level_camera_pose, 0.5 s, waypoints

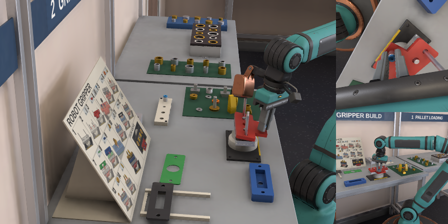R 303 715 1407, -13 99 1, -70 -9 -71, 14. Camera 798, 1 43 90, 100 -3 0
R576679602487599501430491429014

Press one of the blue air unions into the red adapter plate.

R576682602485599501430490429000
